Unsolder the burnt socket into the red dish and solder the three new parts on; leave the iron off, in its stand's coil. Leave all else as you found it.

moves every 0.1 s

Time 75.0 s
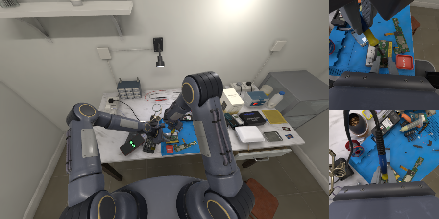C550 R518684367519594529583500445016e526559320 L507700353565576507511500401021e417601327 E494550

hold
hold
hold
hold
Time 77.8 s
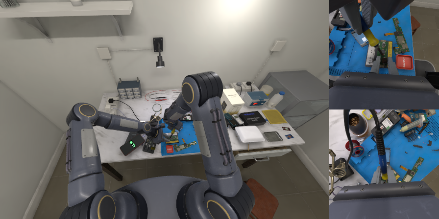C550 R518684367519594529583500445016e526559320 L507700353565576507511500401021e417601327 E494550

hold
hold
hold
hold
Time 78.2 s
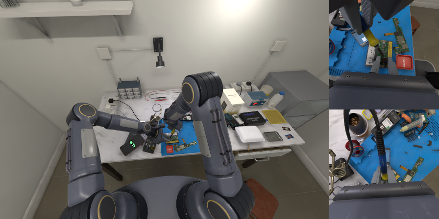C550 R518684367519594529583500445016e526559320 L507700353565576507511500401021e417601327 E494550

hold
hold
hold
hold
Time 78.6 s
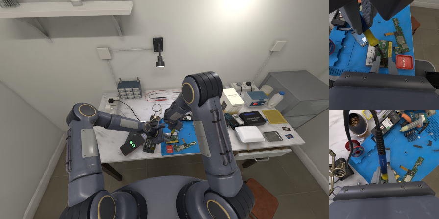C550 R518684367519594529583500445016e526559320 L507700353565576507511500401021e417601327 E494550

hold
hold
hold
hold
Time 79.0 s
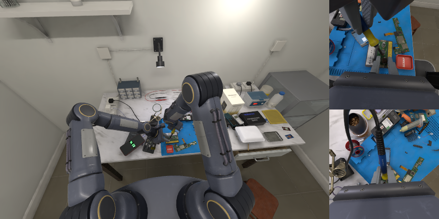C550 R518684367519594529583500445016e526559320 L507700353565576507511500401021e417601327 E494550

hold
hold
hold
hold
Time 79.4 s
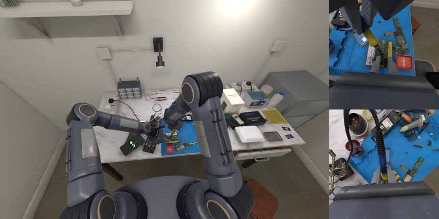C550 R518684367519594529583500445016e526559320 L507700353565576507511500401021e417601327 E494550

hold
hold
hold
hold
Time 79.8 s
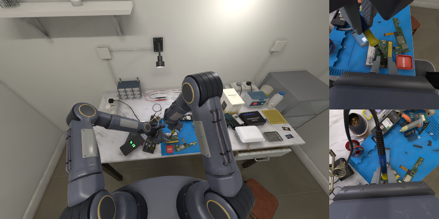C550 R518684367519594529583500445016e526559320 L507700353565576507511500401021e417601327 E494550

hold
hold
hold
hold
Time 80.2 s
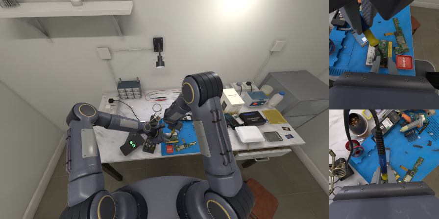C550 R518684367519594529583500445016e526559320 L507700353565576507511500401021e417601327 E494550

hold
hold
hold
hold
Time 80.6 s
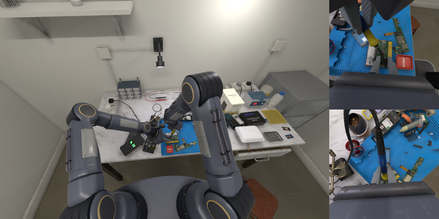C550 R518684367519594529583500445016e526559320 L507700353565576507511500401021e417601327 E494550

hold
hold
hold
hold
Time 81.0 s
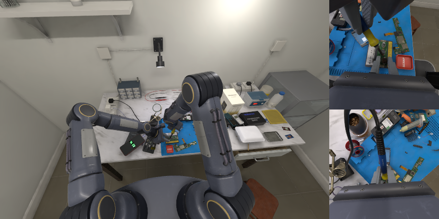C550 R518684367519594529583500445016e526559320 L507700353565576507511500401021e417601327 E494550

hold
hold
hold
hold
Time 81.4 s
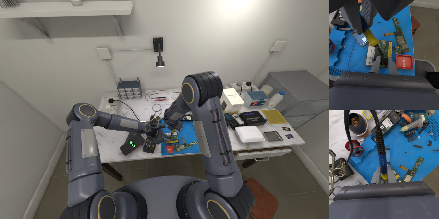C550 R518684367519594529583500445016e526559320 L507700353565576507511500401021e417601327 E494550

hold
hold
hold
hold
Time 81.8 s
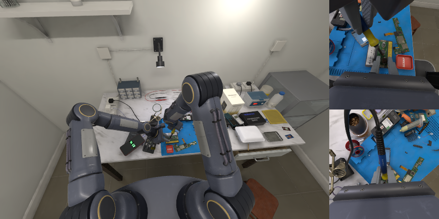C550 R518684367519594529583500445016e526559320 L507700353565576507511500401021e417601327 E494550

hold
hold
hold
hold
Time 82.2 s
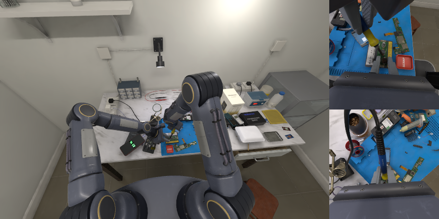C550 R518684367519594529583500445016e526559320 L507700353565576507511500401021e417601327 E494550

hold
hold
hold
hold
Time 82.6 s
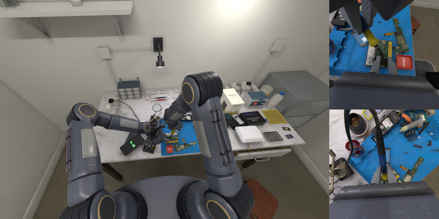C550 R518684367519594529583500445016e526559320 L507700353565576507511500401021e417601327 E494550

hold
hold
hold
hold
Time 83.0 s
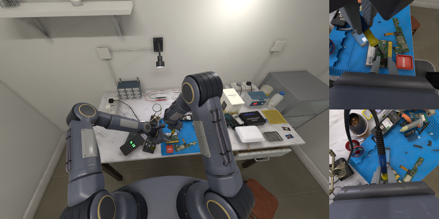C550 R518684367519594529583500445016e526559320 L507700353565576507511500401021e417601327 E494550

hold
hold
hold
hold
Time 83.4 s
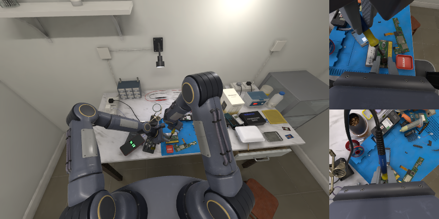C550 R518684367519594529583500445016e526559320 L507700353565576507511500401021e417601327 E494550

hold
hold
hold
hold
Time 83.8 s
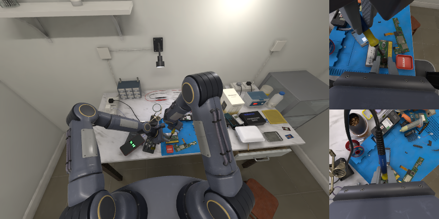C550 R518684367519594529583500445016e526559320 L507700353565576507511500401021e417601327 E494550

hold
hold
hold
hold
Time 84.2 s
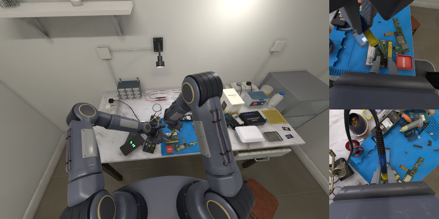C550 R518684367519594529583500445016e526559320 L507700353565576507511500401021e417601327 E494550

hold
hold
hold
hold
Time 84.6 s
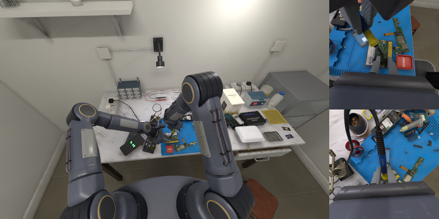C550 R518684367519594529583500445016e526559320 L507700353565576507511500401021e417601327 E494550

hold
hold
hold
hold
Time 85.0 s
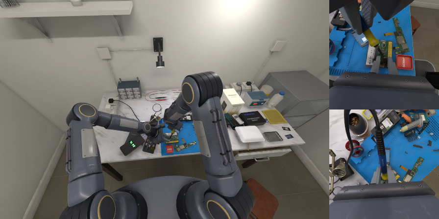C550 R518684367519594529583500445016e526559320 L507700353565576507511500401021e417601327 E494550

hold
hold
hold
hold
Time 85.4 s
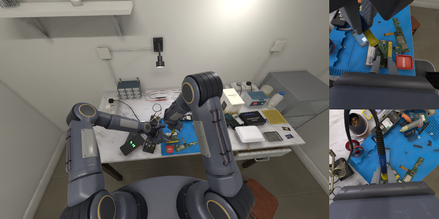C550 R518684367519594529583500445016e526559320 L507700353565576507511500401021e417601327 E494550

hold
hold
hold
hold
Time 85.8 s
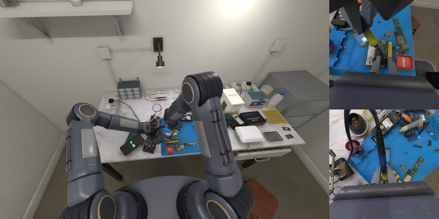C550 R518684367519594529583500445016e526559320 L507700353565576507511500401021e417601327 E494550

hold
hold
hold
hold
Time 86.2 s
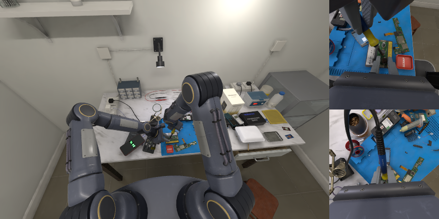C550 R518684367519594529583500445016e526559320 L507700353565576507511500401021e417601327 E494550

hold
hold
hold
hold
